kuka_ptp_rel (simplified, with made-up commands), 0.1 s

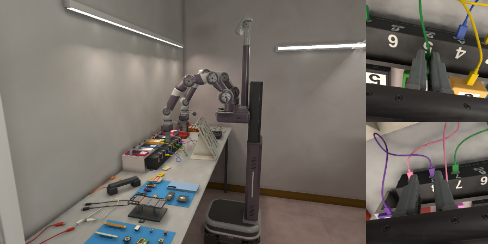R joints -38 38 30 80 0 32 37, 402 80 968, 0 0 -100, -2 100 0, 24. L joints 11 36 48 66 1 30 -11, 474 272 921, 0 -1 -100, -3 100 -1, 10. Torso joints 828. Base. Camera -171 1866 1408, 31 -93 -20, -95 -31 -1

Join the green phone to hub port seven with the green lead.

R: PTP_REL {A1 0.01, A2 0.05, A3 -0.02, A4 -0.05, A5 0.01, A6 0.04, A7 -0.01}
L: PTP_REL {A1 -0.09, A2 1.13, A3 -0.83, A4 -1.16, A5 -0.01, A6 0.87, A7 0.11}
L: GRIP(0.0)
